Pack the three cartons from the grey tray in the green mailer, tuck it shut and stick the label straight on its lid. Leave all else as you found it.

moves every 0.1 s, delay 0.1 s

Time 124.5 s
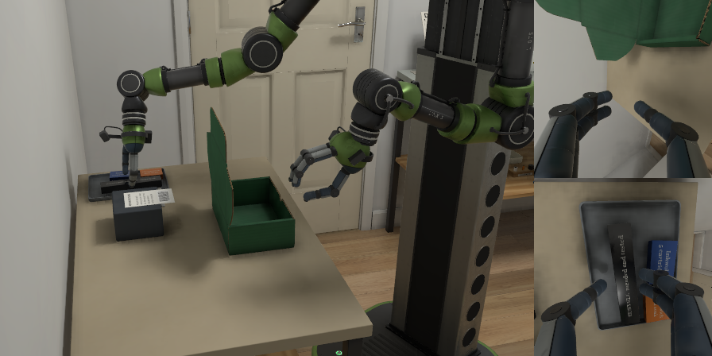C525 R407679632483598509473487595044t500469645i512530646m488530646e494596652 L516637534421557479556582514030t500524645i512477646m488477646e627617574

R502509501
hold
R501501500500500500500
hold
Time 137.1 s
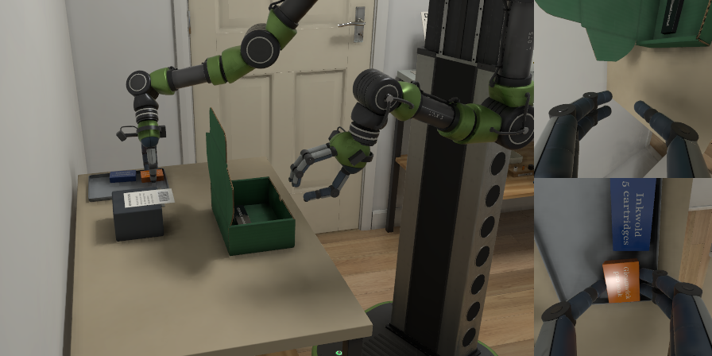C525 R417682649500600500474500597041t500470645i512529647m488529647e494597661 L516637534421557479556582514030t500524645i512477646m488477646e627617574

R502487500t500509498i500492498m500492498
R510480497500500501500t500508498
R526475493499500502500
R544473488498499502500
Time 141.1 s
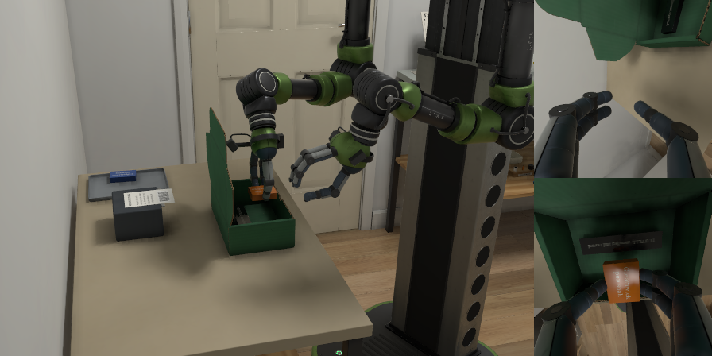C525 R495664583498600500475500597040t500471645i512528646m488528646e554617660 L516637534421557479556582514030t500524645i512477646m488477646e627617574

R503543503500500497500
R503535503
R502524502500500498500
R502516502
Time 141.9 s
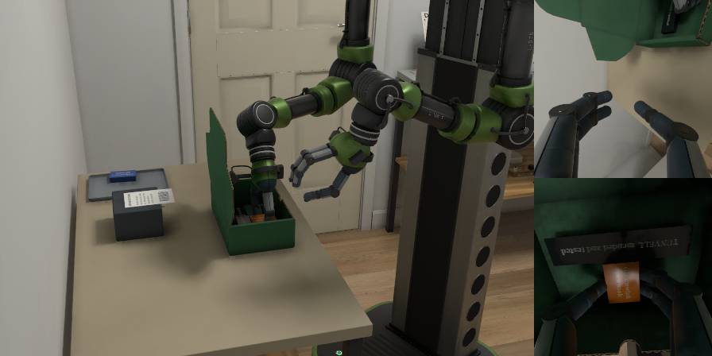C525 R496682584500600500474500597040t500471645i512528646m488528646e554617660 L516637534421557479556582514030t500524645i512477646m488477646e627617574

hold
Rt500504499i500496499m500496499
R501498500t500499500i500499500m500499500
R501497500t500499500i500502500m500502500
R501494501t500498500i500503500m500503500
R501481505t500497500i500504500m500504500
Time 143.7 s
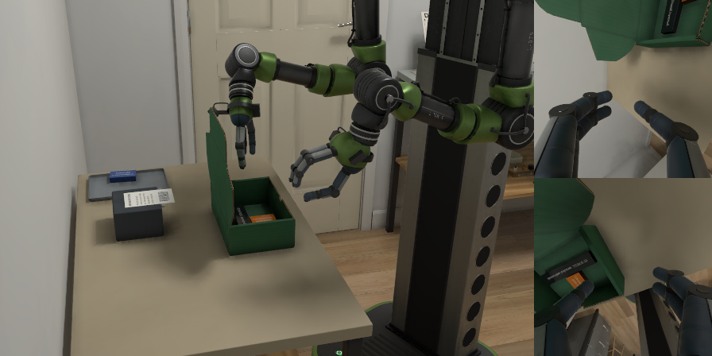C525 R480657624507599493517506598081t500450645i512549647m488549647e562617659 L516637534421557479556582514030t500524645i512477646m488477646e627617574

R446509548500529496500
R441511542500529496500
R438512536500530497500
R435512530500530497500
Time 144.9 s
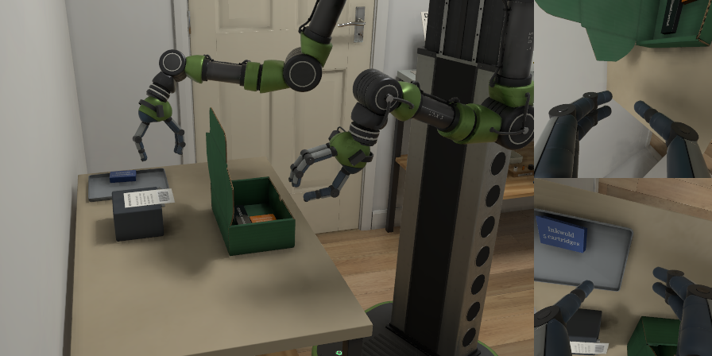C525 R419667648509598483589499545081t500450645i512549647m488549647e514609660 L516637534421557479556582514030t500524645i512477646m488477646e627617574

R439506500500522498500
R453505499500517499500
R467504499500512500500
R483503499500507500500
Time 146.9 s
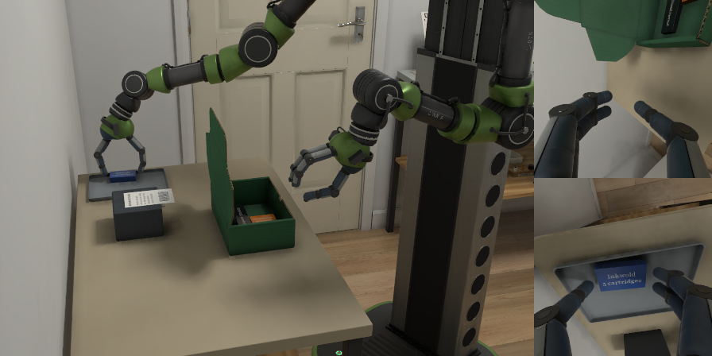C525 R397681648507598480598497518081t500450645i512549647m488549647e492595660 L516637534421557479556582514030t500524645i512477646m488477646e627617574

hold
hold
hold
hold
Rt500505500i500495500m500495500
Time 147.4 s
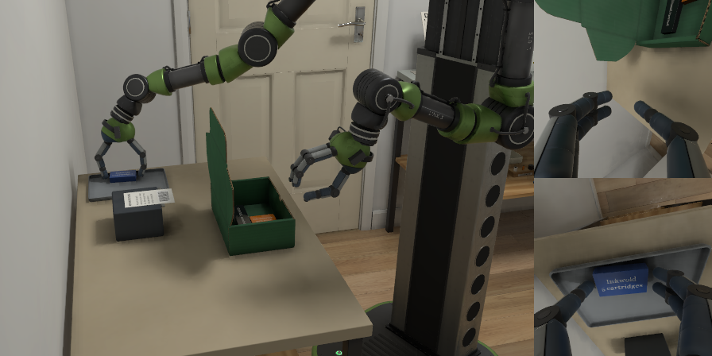C525 R397682648507598480598497518081t500450645i512549647m488549647e492595660 L516637534421557479556582514030t500524645i512477646m488477646e627617574

hold
R501499500500499499500t500505500i500495500m500495500
Rt500505500i500495500m500495500
Rt500505500i500495500m500495500
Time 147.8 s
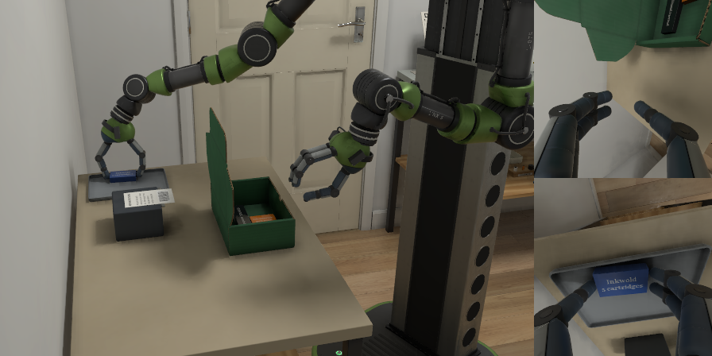C525 R397682648508598480598496519070t500456645i512543647m488543647e491594660 L516637534421557479556582514030t500524645i512477646m488477646e627617574

R501499500500500500500t500505500i500495500m500495500
Rt500501500i500499500m500499500
Rt500505500i500497500m500497500
Rt500508499i500494499m500494499
Rt500510499i500493499m500493499
R502494500t500510499i500492499m500492499
R502487500
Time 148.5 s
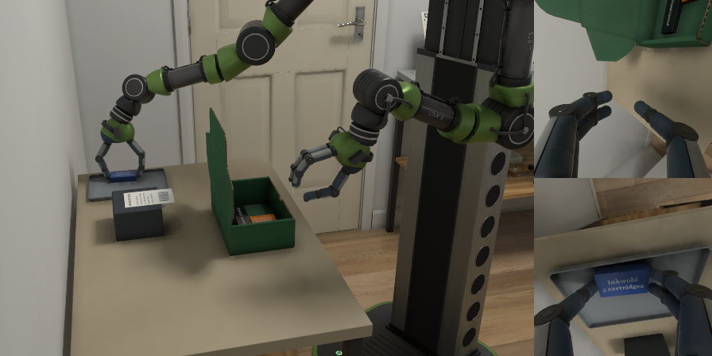C525 R397682648508598480598496519065t500459645i512541646m488541646e491594660 L516637534421557479556582514030t500524645i512477646m488477646e627617574

R511481499500497501500m500492500
R528480498500492503500
R548483497500487504500
R562486496500482505500
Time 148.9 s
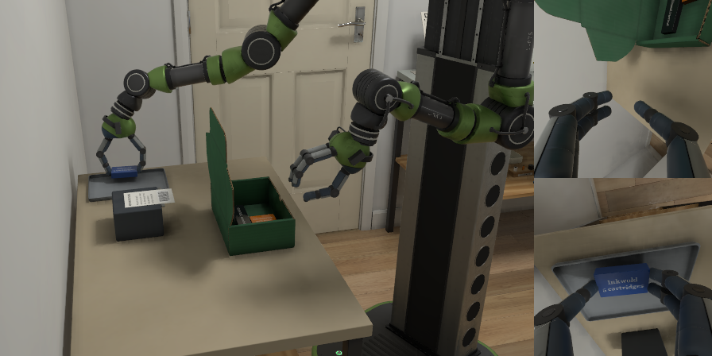C525 R399678648507598480598497521065t500459645i512541646m488541647e496598660 L516637534421557479556582514030t500524645i512477646m488477646e627617574

R569487495500480505500
R571487494500478505500
R572487492499477505500
R571487490499476505500
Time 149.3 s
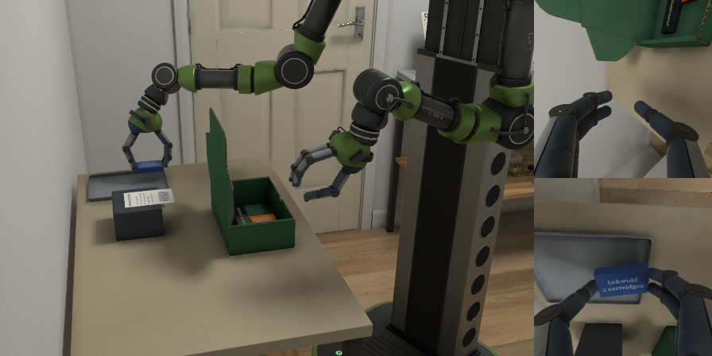C525 R422673647505598482590503543065t500459645i512541646m488541647e524613659 L516637534421557479556582514030t500524645i512477646m488477646e627617574

R571487488499475504500
R571487486500474504500
R570486483500473503500
R569486480501473503500
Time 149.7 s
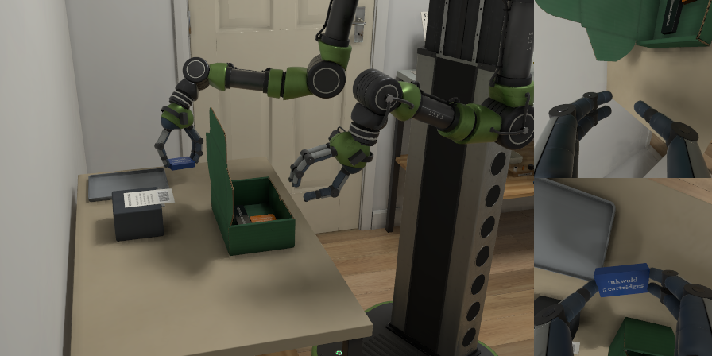C525 R441670644504598483578507562065t500459645i512541646m488541647e539616659 L516637534421557479556582514030t500524645i512477646m488477646e627617574

R567486476501472502500
R565486472501472502500
R562486467501471501500
R560487462502470501500
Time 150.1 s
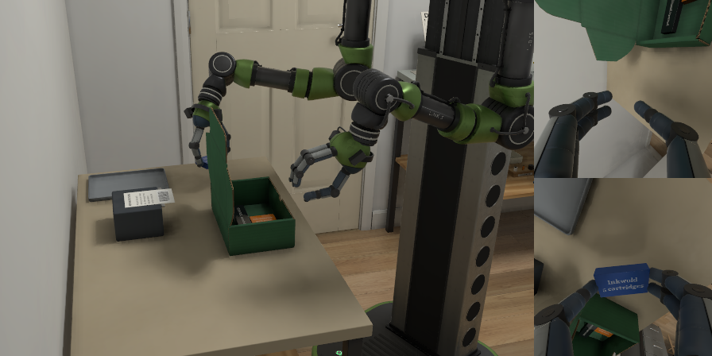C525 R464665636505599487553509584065t500459645i512541646m488541647e558617658 L516637534421557479556582514030t500524645i512477646m488477646e627617574

R556488456502470501500
R552489451503470500500
R547490446503470500500
R542491442504471499500
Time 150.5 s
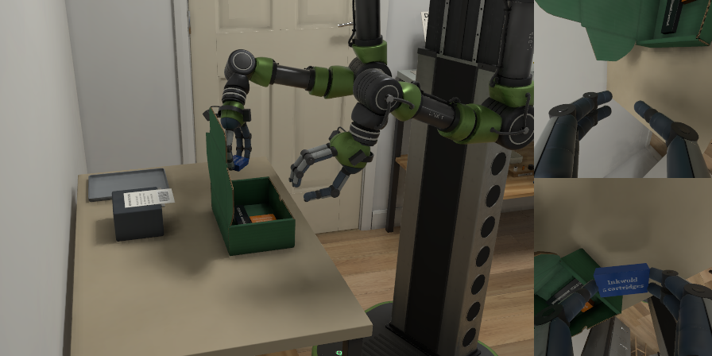C525 R482661622508599492524506597065t500459645i512541646m488541647e566616661 L516637534421557479556582514030t500524645i512477646m488477646e627617574

R536493439504472499500
R531495435504474499500
R525498434504476499500
R521500436504479499500
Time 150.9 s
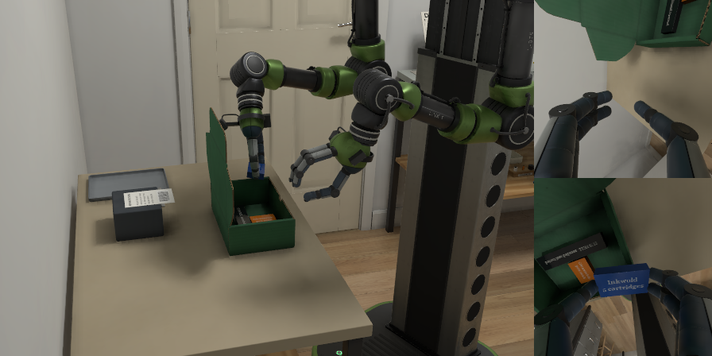C525 R492659606509600499497501600065t500459645i512541646m488541647e562616663 L516637534421557479556582514030t500524645i512477646m488477646e627617574

R516502444503483499500
R513502457502488499500
R509502471
R505501485500496500500
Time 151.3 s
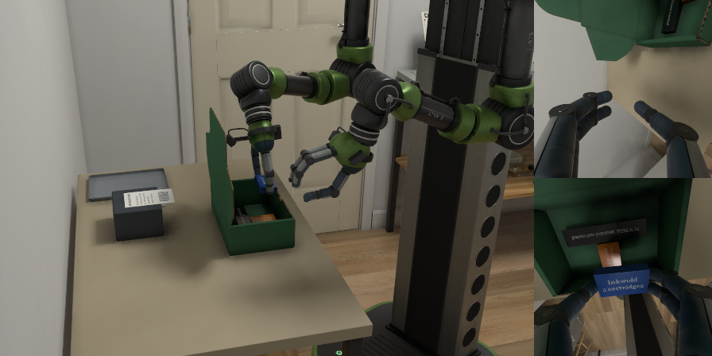C525 R497660589509599506477496597065t500459645i512541646m488541647e553617658 L516637534421557479556582514030t500524645i512477646m488477646e627617574

R503500494
hold
hold
hold
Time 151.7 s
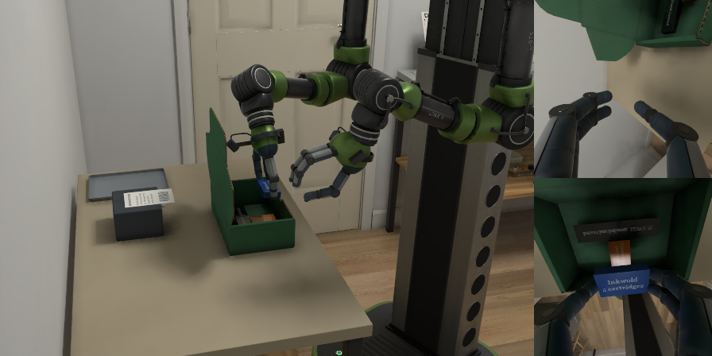C525 R499660585509599506474496596065t500459645i512541646m488541647e551617657 L516637534421557479556582514030t500524645i512477646m488477646e627617574

hold
hold
R500500501
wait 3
R497517502500501502500
R493534502500502504500
R493545502500501502500
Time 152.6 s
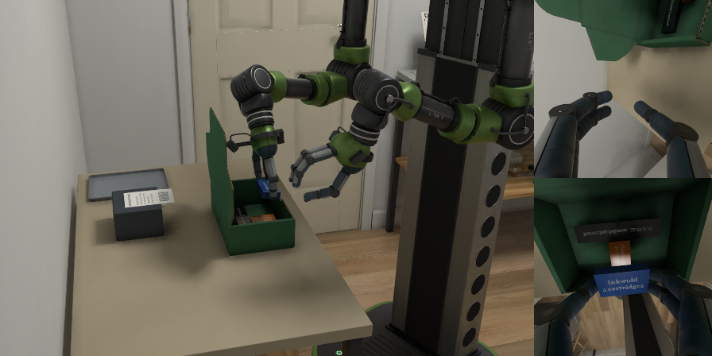C525 R498661585509599506474496597065t500459645i512541646m488541647e551617657 L516637534421557479556582514030t500524645i512477646m488477646e627617574

R495543499500500499500
R497533498
R499523497499499498500
hold
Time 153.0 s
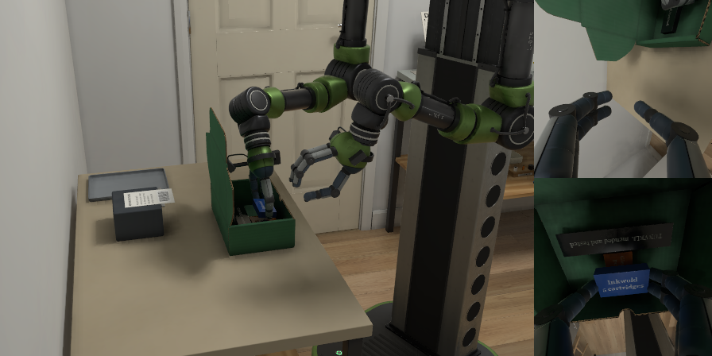C525 R496674585509599507475496597065t500459645i512541646m488541647e551617656 L516637534421557479556582514030t500524645i512477646m488477646e627617574

hold
R501501501
hold
hold
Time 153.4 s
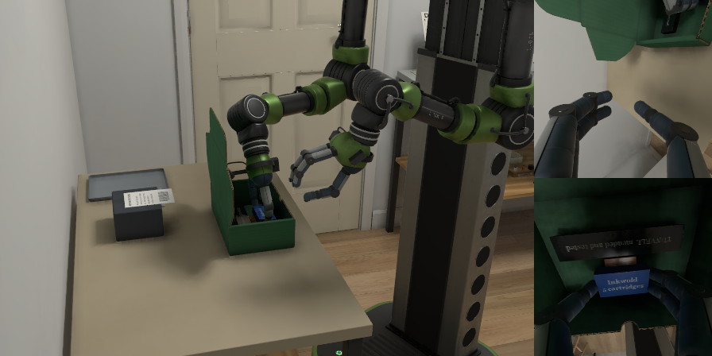C525 R496678584509599506474497597065t500459645i512541646m488541647e550617656 L516637534421557479556582514030t500524645i512477646m488477646e627617574

hold
R500499500t500505500i500496500m500496500 Lt500509500i500491500m500491500
Rt500501500i500499500m500500501 Lt500515500i500485500m500485500
R500498500t500498500i500502500m500502500
R501495501t500497500i500503500m500503500
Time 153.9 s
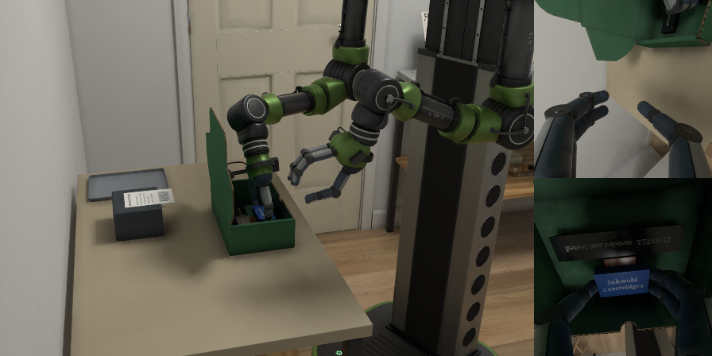C525 R496678584509599506474497597067t500458645i512542646m488542647e550617656 L516637534421557479556582514050t500534646i512467647m488467647e627617574

R500480505497499503500t500496500i500504500m500504500
R499462510493498506500t500493500i500506500m500506500
R496446517487496511500
R492437523483494515500
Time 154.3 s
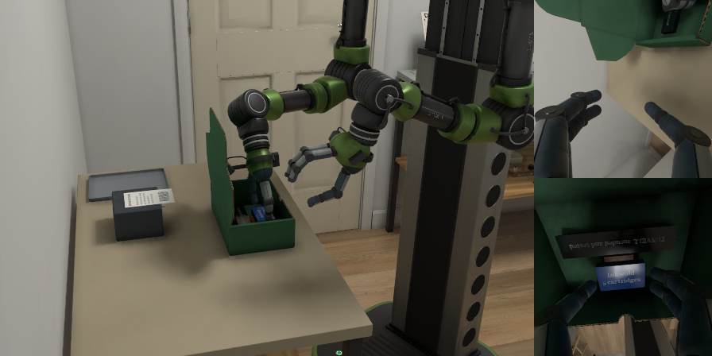C525 R495671585506600502473500596078t500452645i512547646m488547647e554617659 L516637534421557479556582514059t500539645i512462646m488462646e627617574

R488434527480492518500t500499500
R484433529479490519500
R479433527480488520500
R475434525481486521500
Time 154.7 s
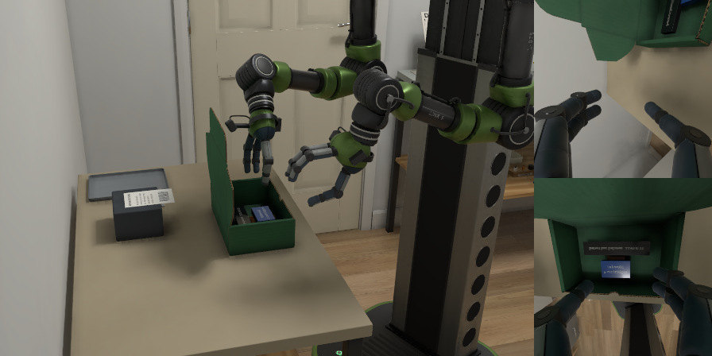C525 R492653592491598483465513593082t500450645i512549646m488549647e562616664 L517637534421557479555582514059t500539645i512462646m488462646e627617574

R469435522482485522500
R465438520483484522500
R459441516483482523500
R454444511484481523500 L499497501500499500500
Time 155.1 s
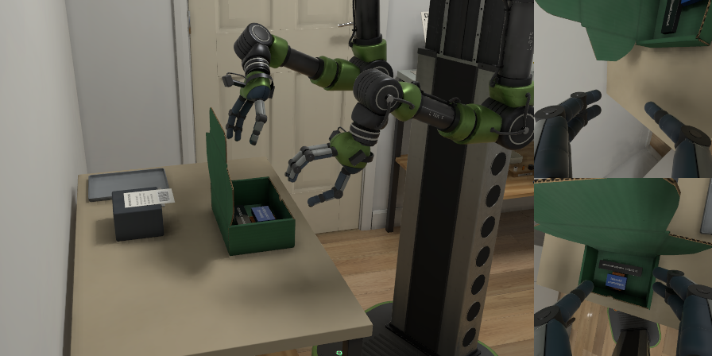C525 R481630599472586458445522581082t500450645i512549646m488549647e562617661 L516637534421557479556582514059t500539645i512462646m488462646e627617574

R448451504485479524500 L490489505499493502500
R442458498487479525500 L479478509498485504500
R437469491488478526500 L468467514497479505500
R434480485488479526500 L462460516497475505500
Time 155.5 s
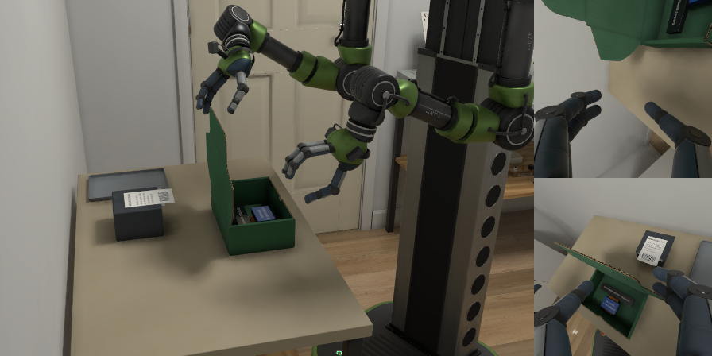C525 R464615600464569438424516562082t500450645i512549646m488549647e544617657 L513634535422555472552583518059t500539645i512462646m488462646e623617572

R437491479489480524500 L462459517498476505500
R443500477491483521500 L466463516499478505500
R456503480493487516500 L474471513499483504500
R470503485495491512500 L482479509499488503500
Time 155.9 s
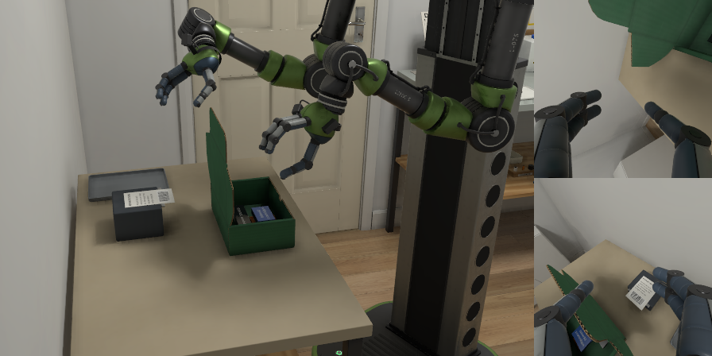C525 R444612593464552422410501543082t500450645i512549646m488549647e527613654 L501621540429551451542586528059t500539645i512462646m488462646e609616571

R484501492 L491487505
R494500496 L497493502500497501500
hold
hold
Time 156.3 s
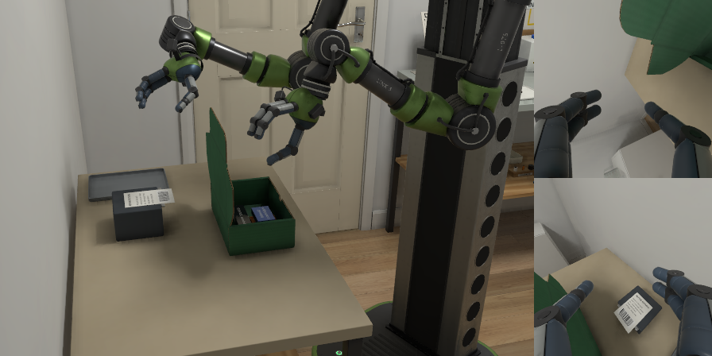C525 R438612590465546418407496538082t500450645i512549646m488549647e523612654 L497617541432549445538587531059t500539645i512462646m488462646e604615571

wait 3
R502499500
hold
R503499499
hold
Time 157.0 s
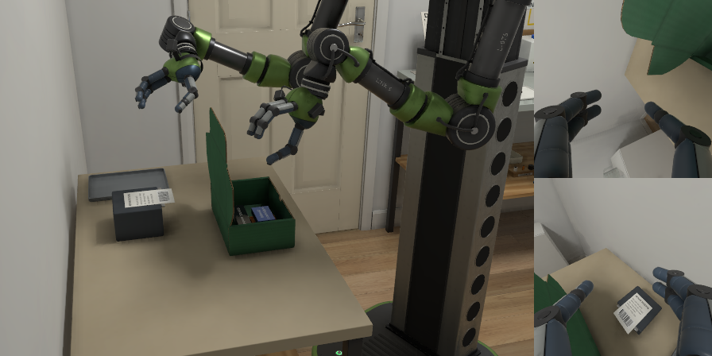C525 R438612590465546419408496538082t500450645i512549646m488549647e523612654 L497617541432549445538587531059t500539645i512462646m488462646e604615571

hold
hold
hold
B499501496
B497504485
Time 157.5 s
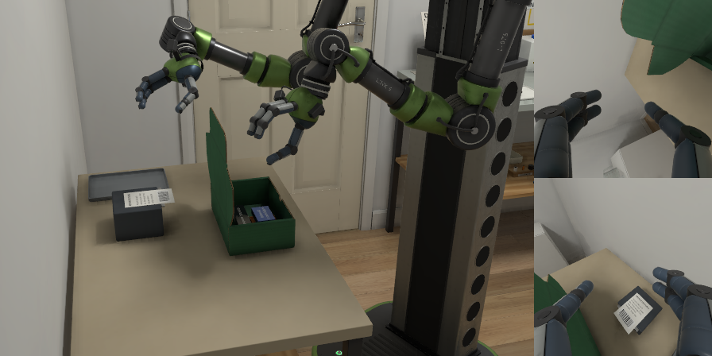C525 R438612590464546419408496538082t500450645i512549646m488549647e523612654 L497617542432549445538587531059t500539645i512462646m488462646e604615571

B494509469
B491514453
B488518440
B486521431
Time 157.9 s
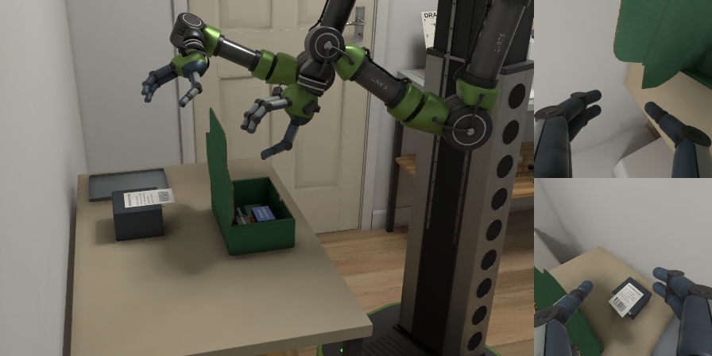C525 R440613608455546424413496549082t500450645i512549646m488549647e533612661 L493618553426549454542587526059t500539645i512462646m488462646e603616569

B486522427
R501499500 B486521427
B487520432
B489517441
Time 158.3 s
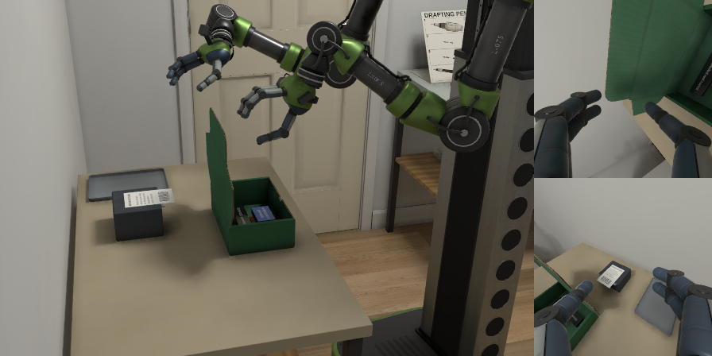C525 R449612635442546433423496564082t500450645i512549646m488549647e547612669 L491617571419549468546587518059t500539645i512462646m488462646e602615567

B491513454
B494508470
B497504487
hold
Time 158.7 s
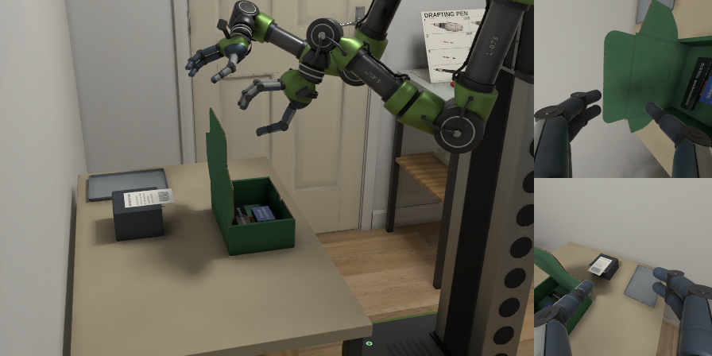C525 R456612651434546440431496573082t500450645i512549646m488549647e560612675 L490617583416549478547587512059t500539645i512462646m488462646e600615566

hold
hold
hold
hold
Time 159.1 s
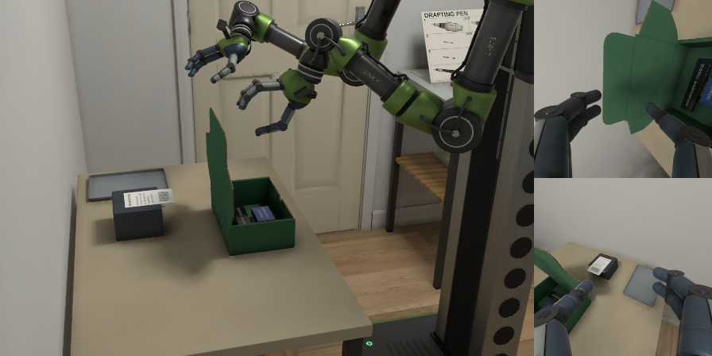C525 R456613651434546440431496573082t500450645i512549646m488549647e560612674 L490618583416549478548587512059t500539645i512462646m488462646e600615566

hold
hold
hold
R503511490501496499500
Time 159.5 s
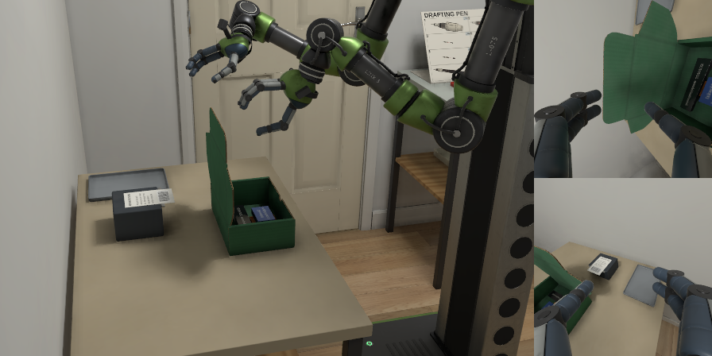C525 R456612651434546440431496573082t500450645i512549646m488549647e560612674 L490617583416549478548587512059t500539645i512462646m488462646e600615566

R505523479502492497500
R507536468504488495500
R508543462505487494500
R509547459505486494500
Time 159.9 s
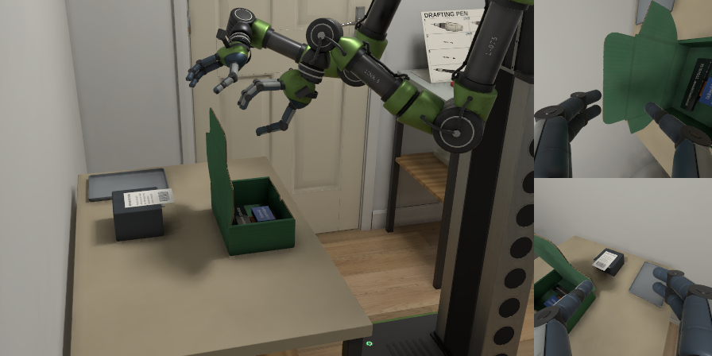C525 R457620645441549436425496566082t500450645i512549646m488549647e559612673 L490617583416549478548587512059t500539645i512462646m488462646e600615566

R509548459505486494500
R509544462504487495500
R508539466504489496500
R507530474503491497500
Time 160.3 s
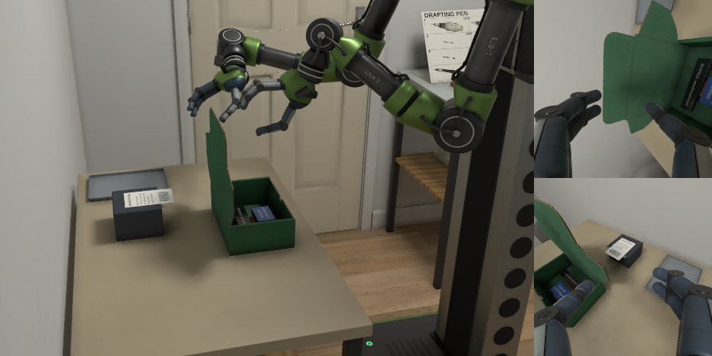C525 R460636631455556431415498553082t500450645i512549646m488549647e556611670 L490617583416549478548587512059t500539645i512462646m488462646e600615566

R506521481502494498500
R504511489
R502505495501499499500
R501501498
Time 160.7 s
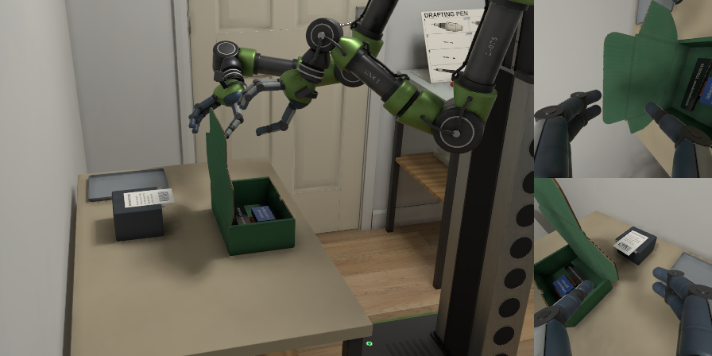C525 R461642627460558429413499549082t500450645i512549646m488549647e555611669 L490617583416549478548587512059t500539645i512462646m488462646e600615566

hold
hold
Rt500505500i500495500m500497499 L487503496
Rt500512500i500487500m500489499 L473506492
Rt500512500m500489500 L461509489
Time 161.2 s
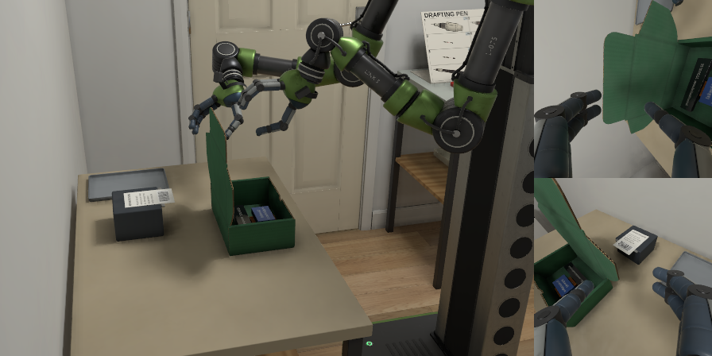C525 R462642626460559430413499549077t500453645i512546646m488547647e555611668 L488618582416549478548587512059t500539645i512462646m488462646e598615566

Rt500512500i500488500m500488500 L458512488
Rt500512500i500488500m500488500 L462519490500500501500
Rt500507500i500494500m500492500 L469526491499500503500
Rm500497500 L482532494498500508500
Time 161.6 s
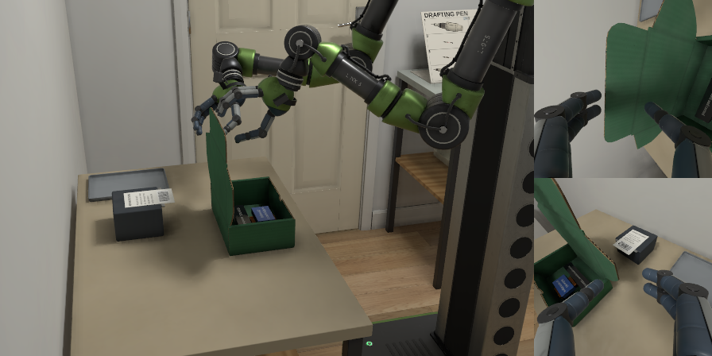C525 R461642626460559430413499549046t500468645i512531647m488532646e555611668 L475623579416549477547587513059t500539645i512462646m488462646e590613567

Rt500503500i500497500m500497500 L493534497497500514500
Rt500502500i500499500m500499500 L503528499496500519500
Rt500505499i500496499m500496499 L508519501495500522500
Rt500501500i500499500m500499500 L510513501494500523500
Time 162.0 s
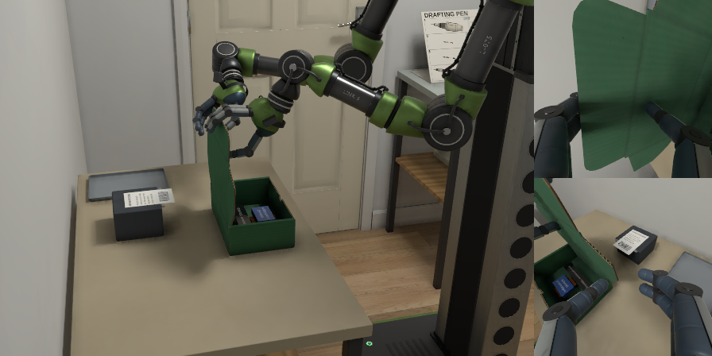C525 R462642626460559430413499549041t500471645i512529646m488529646e555611668 L472631578410535476534594510063t500539645i512459646m488459646e598615565

Rt500504500i500497500m500497500 L510513501493500523500t500499500i500502500m500502500
Rt500500501i500499501 L509513501493500524500t500492499i500508500m500508500
Rt500502500i500498500 L510513501493500524500t500484497i500516499m500516499
Rt500499500i500499500 L510513501494501525500t500477494i500523498m500523498
